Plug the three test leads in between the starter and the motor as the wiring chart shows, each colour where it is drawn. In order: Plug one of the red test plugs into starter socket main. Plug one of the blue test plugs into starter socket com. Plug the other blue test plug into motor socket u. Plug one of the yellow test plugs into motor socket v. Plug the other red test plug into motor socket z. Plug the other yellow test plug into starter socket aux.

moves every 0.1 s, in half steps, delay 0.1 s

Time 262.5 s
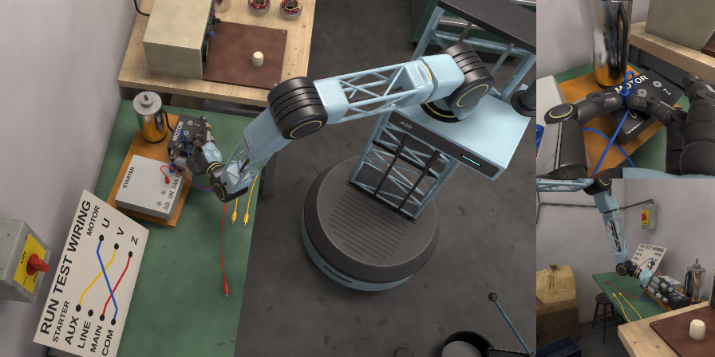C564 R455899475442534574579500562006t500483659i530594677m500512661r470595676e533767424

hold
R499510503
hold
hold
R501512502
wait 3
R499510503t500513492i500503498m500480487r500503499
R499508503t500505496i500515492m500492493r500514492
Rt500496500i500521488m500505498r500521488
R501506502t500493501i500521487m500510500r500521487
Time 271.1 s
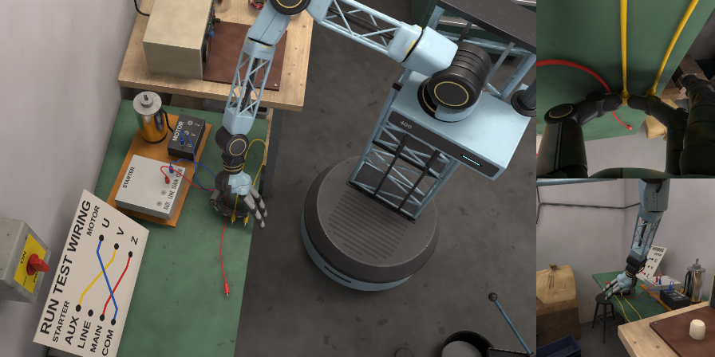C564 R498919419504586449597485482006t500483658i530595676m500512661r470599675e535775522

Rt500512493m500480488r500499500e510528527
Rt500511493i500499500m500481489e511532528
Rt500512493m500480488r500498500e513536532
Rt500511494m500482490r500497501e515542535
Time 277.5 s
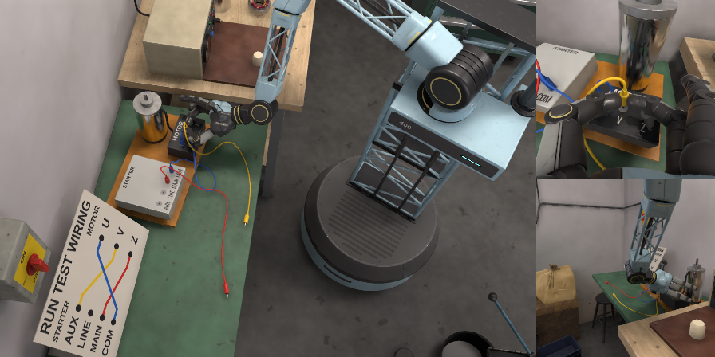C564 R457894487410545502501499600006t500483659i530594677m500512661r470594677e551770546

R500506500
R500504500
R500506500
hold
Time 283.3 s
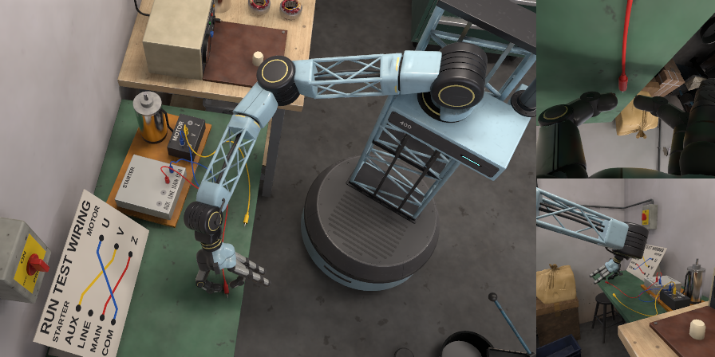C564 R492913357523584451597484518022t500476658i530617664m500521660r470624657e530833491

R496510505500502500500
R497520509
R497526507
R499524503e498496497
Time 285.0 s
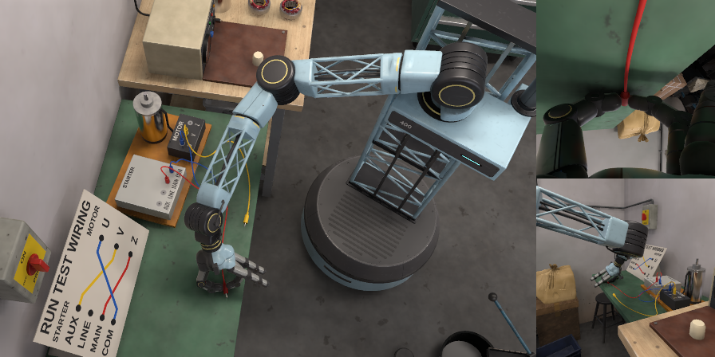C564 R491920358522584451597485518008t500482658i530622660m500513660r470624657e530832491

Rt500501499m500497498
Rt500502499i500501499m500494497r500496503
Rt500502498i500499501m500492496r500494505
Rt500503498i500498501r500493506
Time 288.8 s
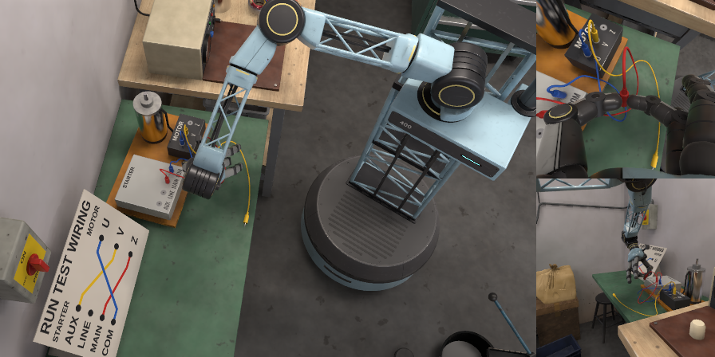C564 R476886454502575566599490509006t500483658i530595676m500512660r470594676e525773494

R457504611542502514500
R457504611539502513500
R456506609534502512500e496526498
R460510601524502508500e499528513
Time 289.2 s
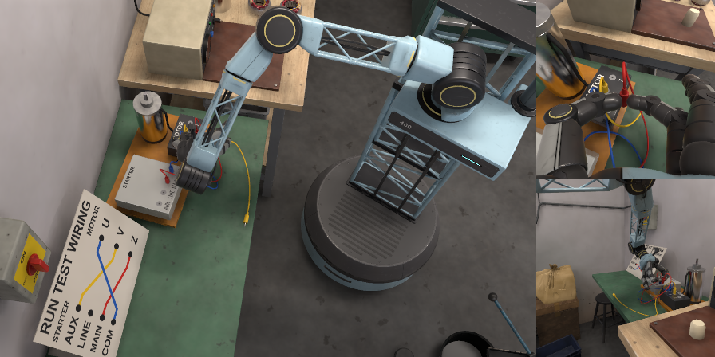C564 R466886478498554584600497504006t500483658i530595676m500512660r470594676e524775489

R467516593515502505500
R473522572t500514492m500479487
R483532547
R492528524501498502500
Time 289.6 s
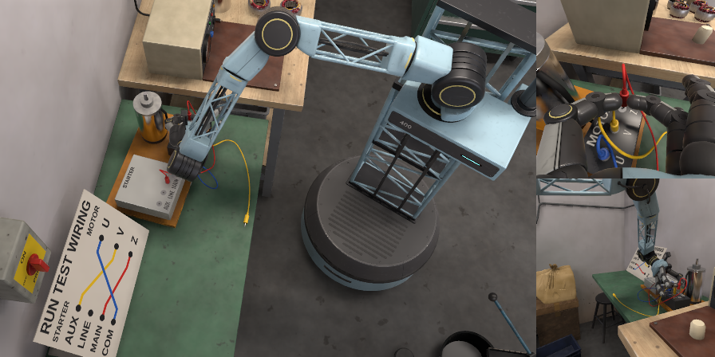C564 R460889495498546589600499503006t500483658i530595676m500512660r470594676e524780492

R498514511t500511493i500499500m500483490r500499501
Rt500508496i500497501m500488494r500498501
Ri500499500m500489494r500499501
hold
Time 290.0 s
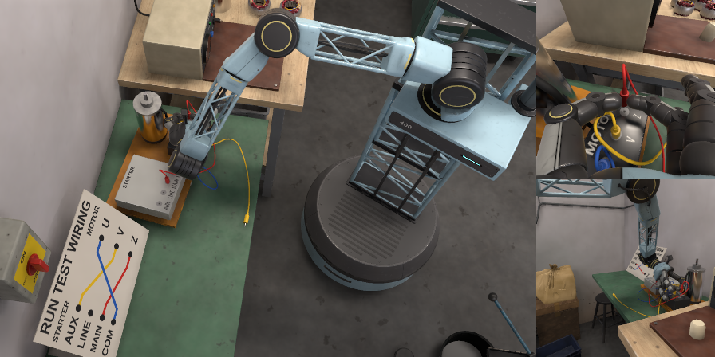C564 R459892497497546589600500504006t500483659i530593677m500512661r470593677e524782493

Rt500509495i500501500m500486493r500501500
R500502500503500501500t500511493m500483490
R501506497507500500500t500509494m500485492
R502510496511500498500t500509495m500486493
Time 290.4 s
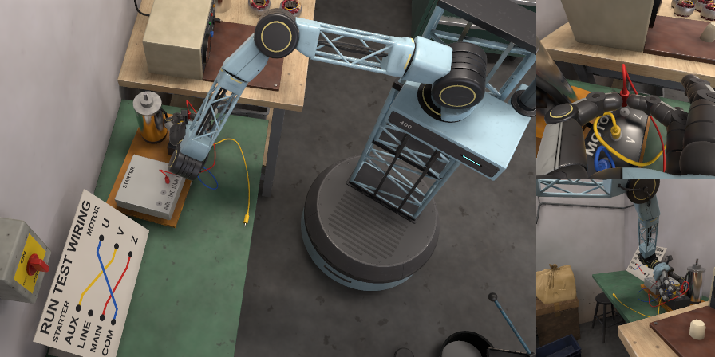C564 R459892497496545589600501504006t500483659i530594677m500512661r470594677e524782493

R502512496512500497500t500508496m500488494
R502512496512500500500
R502510496513500501500t500508495m500488493
R502510496510500501500
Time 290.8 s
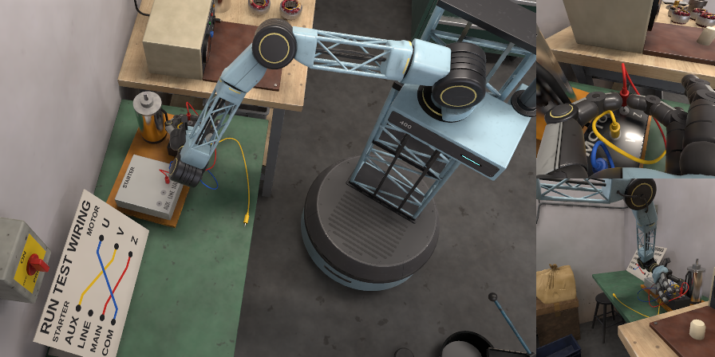C564 R459895496496537593600499504006t500483659i530594677m500512661r470594677e523787488

R501510497
R500508500502500499500
R500498500500500500500t500510494i500501499m500485491r500501500
hold
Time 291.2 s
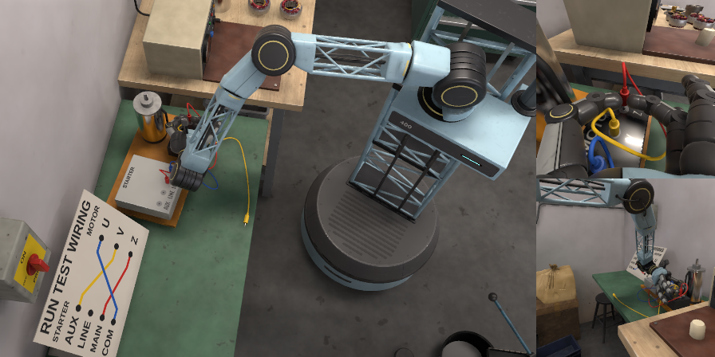C564 R459896496497534594600499504006t500483659i530594677m500512661r470594677e522790485

hold
hold
R502500499
hold
R502498499t500508495i500499501m500488493r500499500
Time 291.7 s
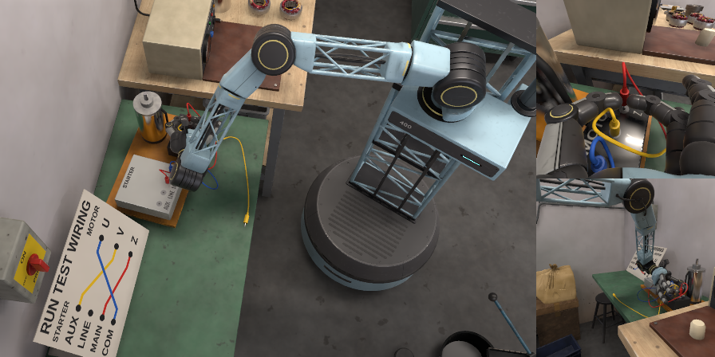C564 R459895496497534594600499504006t500483659i530595676m500512661r470595677e522790485

R500492500
R501486502502500499500
R502486506503500498500e500486493
R502488506503500498500e499486487
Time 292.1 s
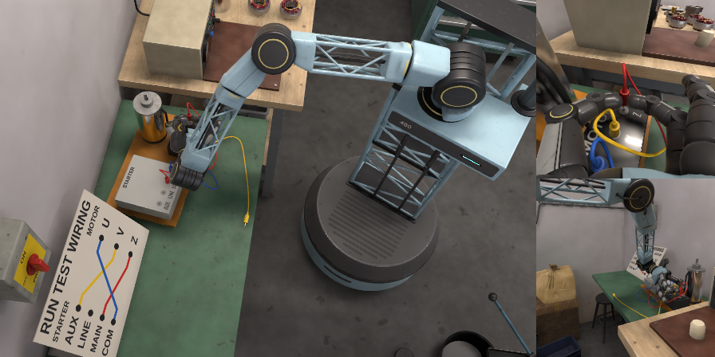C564 R459894496497534594600499504006t500483659i530594677m500512661r470594677e522789485

R500494504
hold
hold
hold
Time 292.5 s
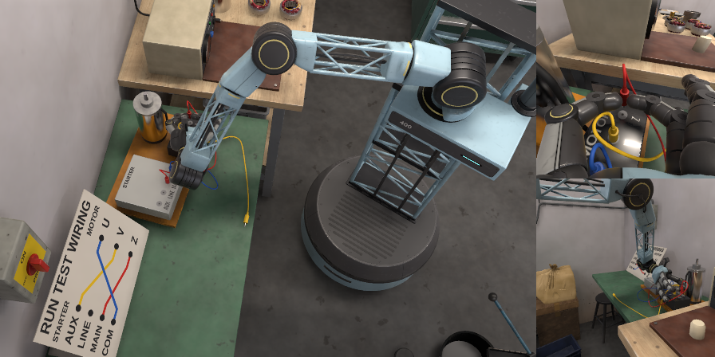C564 R460893497497532595600498504006t500483659i530594677m500512661r470594677e522787484

R501500497
R501502497
R500504496
R500506493
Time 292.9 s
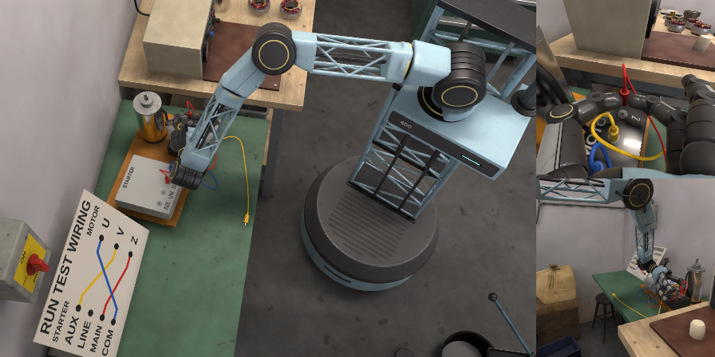C564 R460893497497532595600498504006t500483659i530594677m500512661r470594677e522787483

R500506493
R500506493
R501506494
R501508497
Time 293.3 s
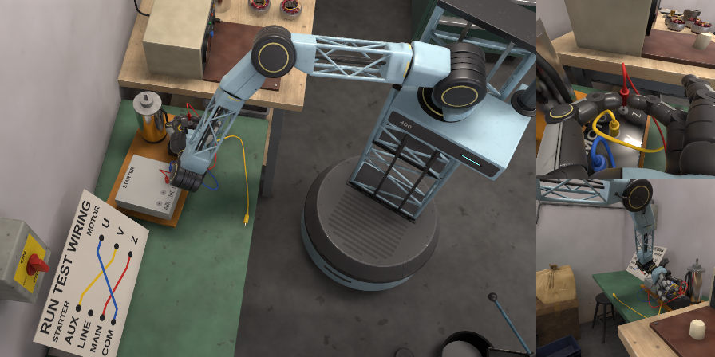C564 R459894495497532595600498504006t500483659i530594677m500512661r470594677e522788482

R500508500
R500506500
R500504500
R500506500
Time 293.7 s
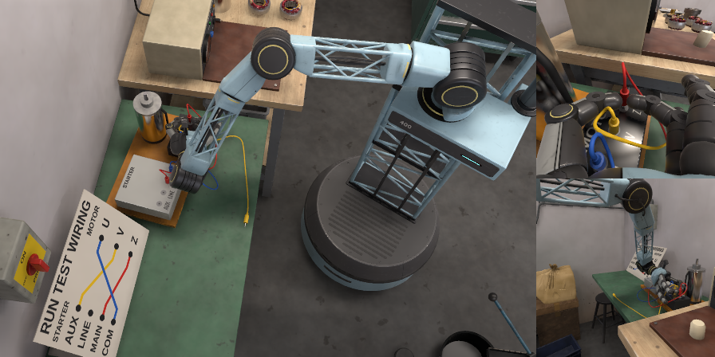C564 R459896495497532595600498504006t500483659i530594677m500512661r470594677e522790482

R500506500
hold
hold
hold
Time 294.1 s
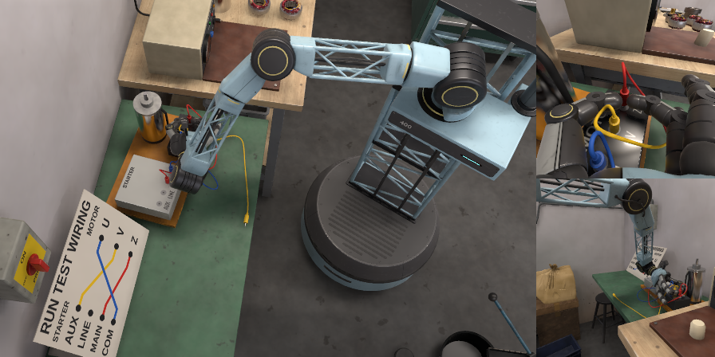C564 R459897495497532595600498504006t500483659i530594677m500512661r470594677e522790482

R502502499
R502506499
R502508499t500509495i500501499m500486492
R500508500t500511494m500484491
R500498500t500512493m500482489
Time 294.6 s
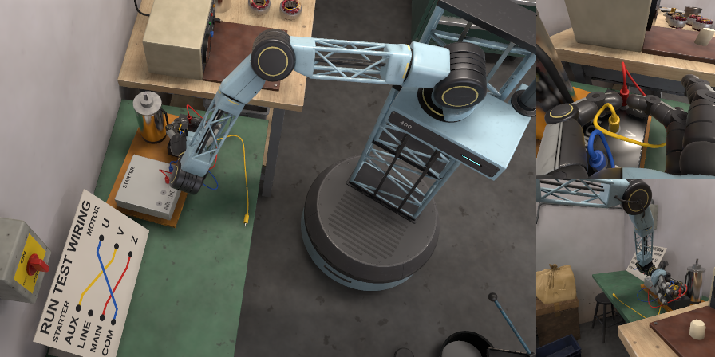C564 R459897495497532595600498504006t500483659i530594677m500512661r470594677e522791481

hold
hold
hold
hold
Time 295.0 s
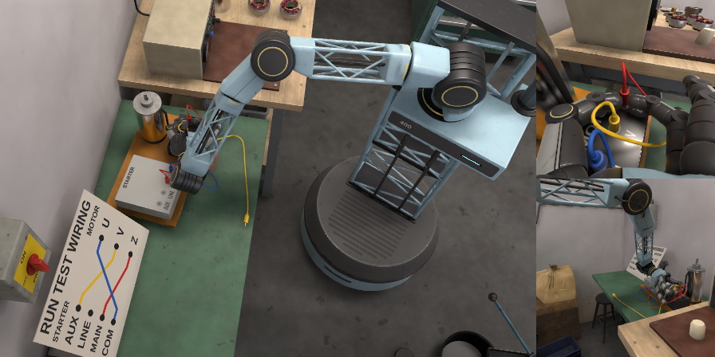C564 R459897495497532595600498504006t500483659i530595676m500512661r470594677e522791481

hold
R502502499t500514491m500479486
R502510499t500515490m500477485
R502518499t500514491i500499501m500479486
R500522500t500515491m500478486
R502520499500500500500t500515490m500477485
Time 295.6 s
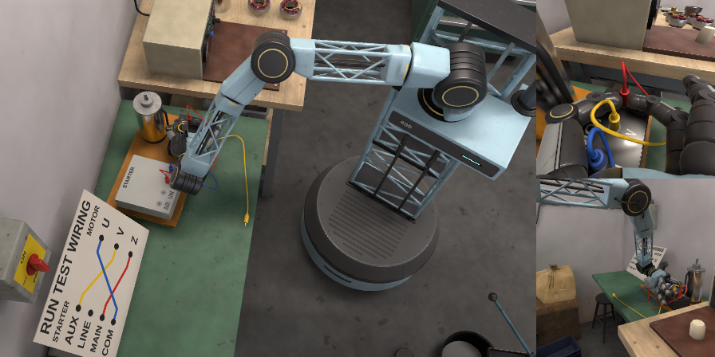C564 R459899495497532595600499504006t500483659i530595676m500512661r470594677e522792481

R500514500
hold
R500510500
hold
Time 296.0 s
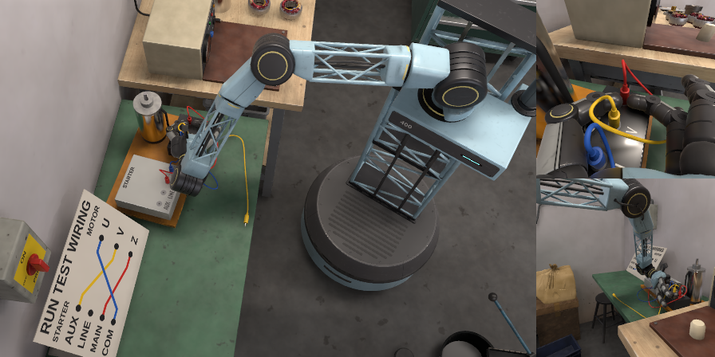C564 R459900495497532595600499503006t500483659i530594677m500512661r470594677e522794480

hold
R501510502
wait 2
R500508500t500509495m500486492
Rt500501500m500498500
R500506500t500499500m500501500
R501502502
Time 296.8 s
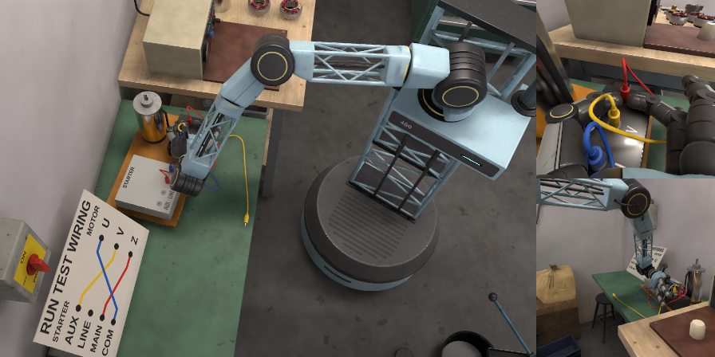C564 R459901495497532595600499504006t500483659i530594677m500512662r470594677e522794480

R501498502t500498500m500501500
R500494500t500498500m500502500
R501474497t500494500m500505500
R506452491t500493499i500515492m500508499r500515492
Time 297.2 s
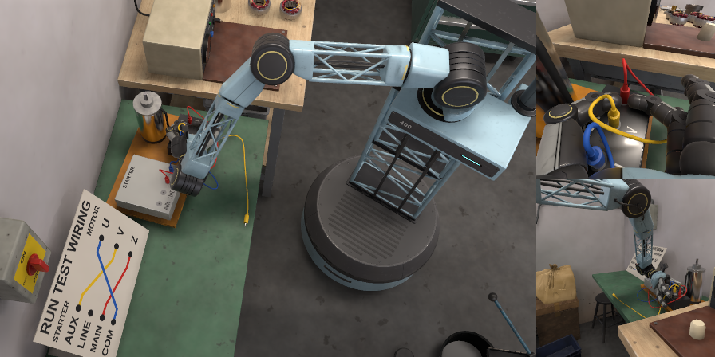C564 R459900495497532595600498504009t500481659i530594677m500514662r470594677e522794480

R519432471494500499500i500523487m500508499r500517491
R534428445485500495500t500497499i500523486m500505499r500520488
R546440423470504491500i500514490r500516489e510402501
R553460409457506489500i500507494r500513490e514410515
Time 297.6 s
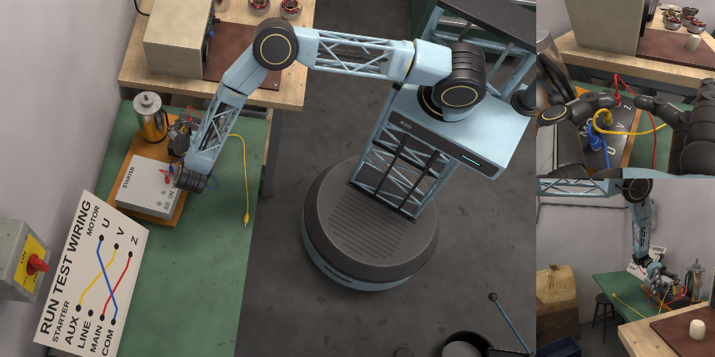C564 R464887487497539592600497505024t500474659i530617664m500521661r470613666e523781482

R556480402447508489500t500501499i500505496e520426542
R558492408440510488500t500501500i500505496r500505496e520448565
R557494411437512491500e524460582
R556494409437512491500i500504496e525476591
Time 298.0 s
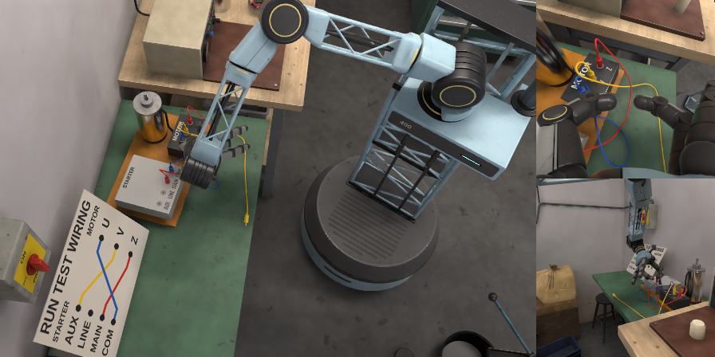C564 R476884467505570571600490502023t500475658i530622660m500522660r470624657e526764489

R556498409436514493500e527488594
R555498412437516495500e529500598
R555498412436516496500e533512603
R557498411437516498500e535526606
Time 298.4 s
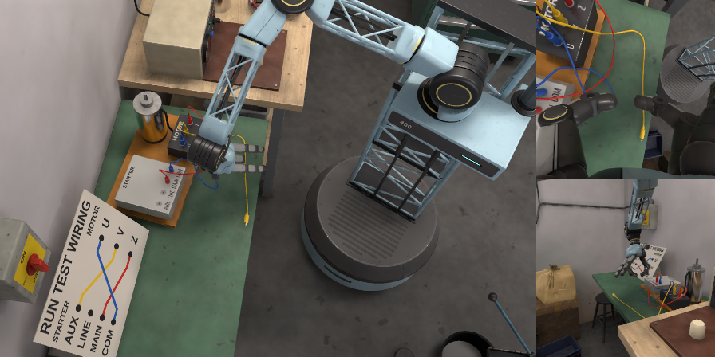C564 R488883447512593534599487498023t500476658i530624657m500522660r470625657e531761507

R556502414438518499500e536544608
R556508414436520501500
R554524418436520503500
R551544424438520504500
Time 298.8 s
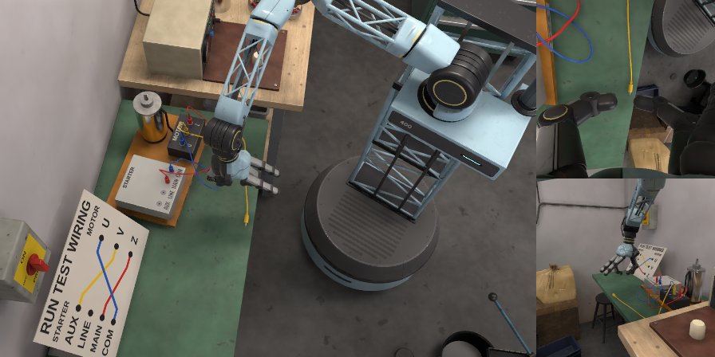C564 R500885428513599491599486492023t500476658i530625657m500522660r470625657e538768527

R541568438443518503500
R531588456448516505500e544640579
R520592475463512505500e539624558
R510584489478508502500e527600530
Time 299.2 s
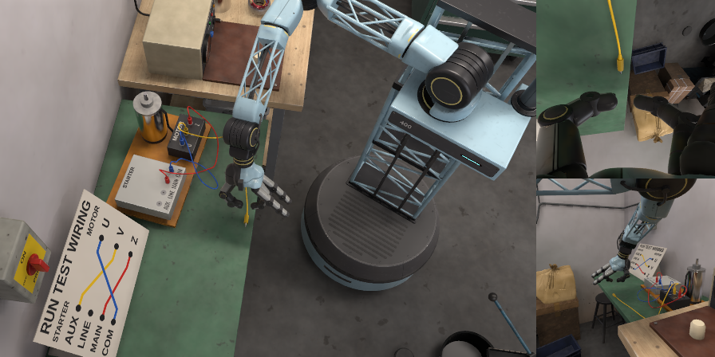C564 R508899416507589455598485485023t500476658i530625657m500522660r470625657e546789544

R502570496489504502500
R502556499
R501530502
hold
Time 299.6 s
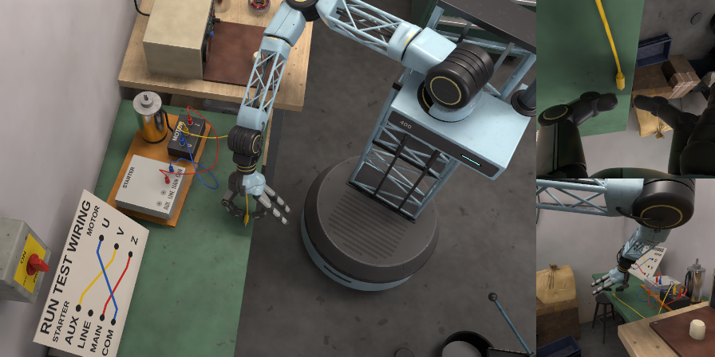C564 R508913415505586449597485484023t500476658i530625657m500522660r470625657e549804547

hold
R502500499
R500502500
R496510505500494500500
R492520510500490500500
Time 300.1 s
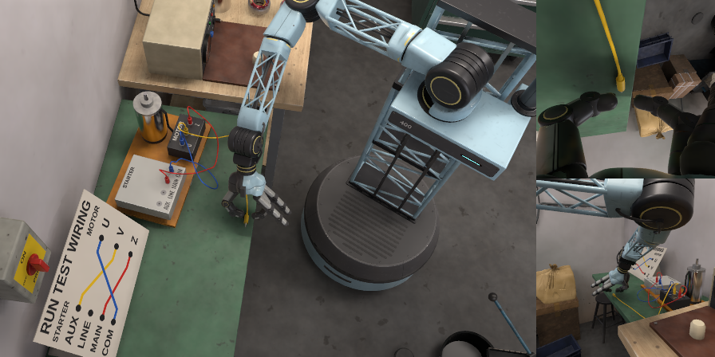C564 R508913415505586449598485484023t500476658i530625657m500522660r470625657e549805547

R493524507
R498524501500498500500
R502520499
R500516500
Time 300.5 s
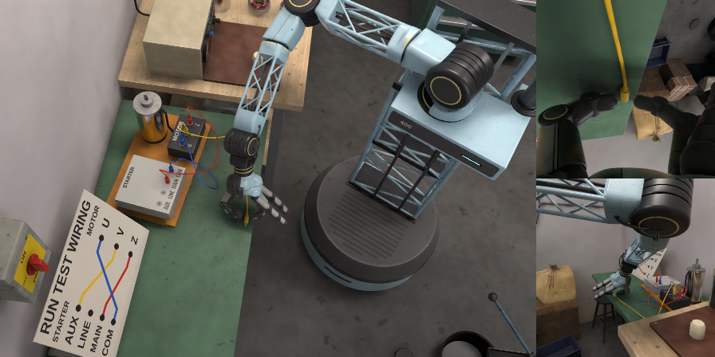C564 R508918417507586449598485489023t500476658i530625657m500522660r470625657e549809546

hold
R500502500
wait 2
Rt500503500m500496499
Rt500504500m500495499
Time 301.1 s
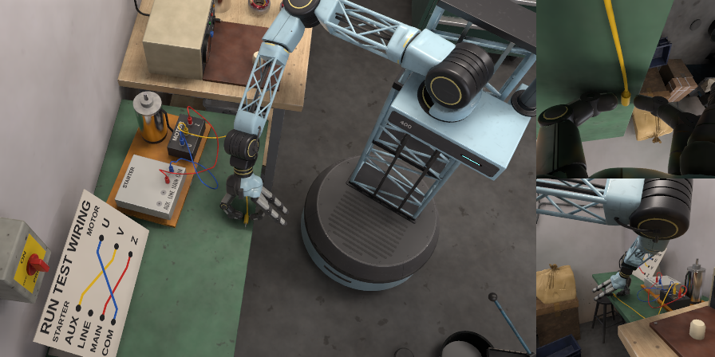C564 R507920417507586449598485488023t500476658i530625657m500522660r470625657e549810546

Rm500495500
Rt500504500m500495500
Rm500495500
Rt500503500m500495500
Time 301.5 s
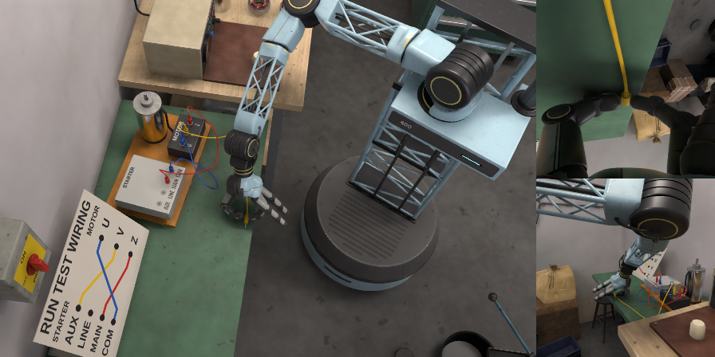C564 R507920417507586449598485488012t500480658i530625657m500516660r470625657e549810546

Rt500503500m500495500
Rt500504500m500495500
Rt500501499i500499501m500497498
Rt500502498i500496504m500495496r500498502
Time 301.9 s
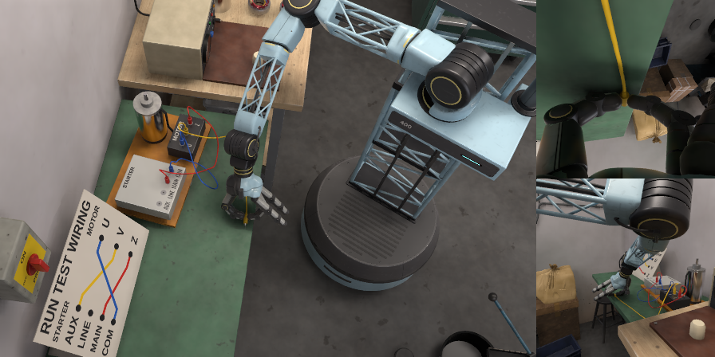C564 R507920417507586449598485488007t500483658i530625657m500512661r470625657e549810546

Rt500504498i500494505m500492496r500496503
Rt500505498i500493506m500492496r500494505
Ri500492506m500491496r500493506
Rt500506497i500492506r500492506
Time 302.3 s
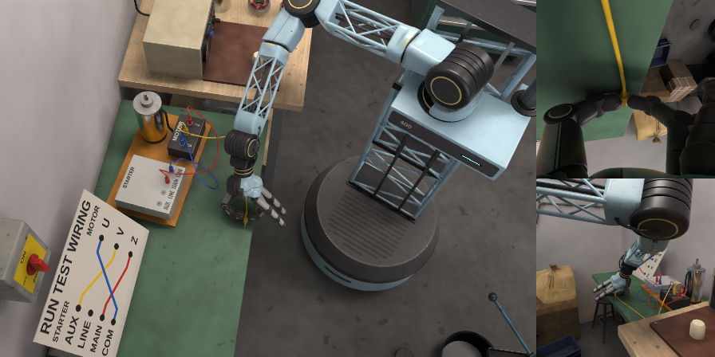C564 R507920417507586449598485488007t500482658i530618662m500512660r470620661e549810546

Ri500492506m500490495r500492506
Ri500492505r500492506
Ri500492505r500492505
Ri500492505
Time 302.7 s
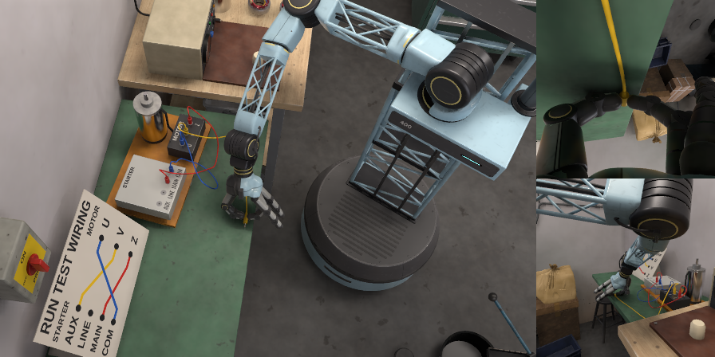C564 R507920417507586449598485488006t500482658i530608669m500512660r470611668e549810546

Ri500492505r500497502
Rr500495503
hold
Ri500499500r500498501
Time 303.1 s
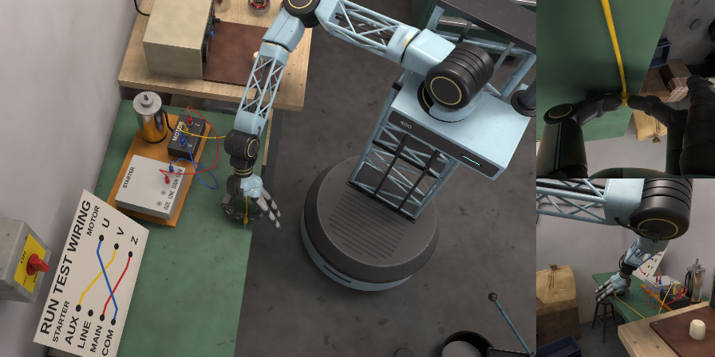C564 R507920417507586449598485488006t500482658i530600675m500512660r470604673e549810546

Rr500499500
hold
Ri500497501r500497501
Rr500496502
Ri500496501r500496502
R500488500r500496502
R500464500
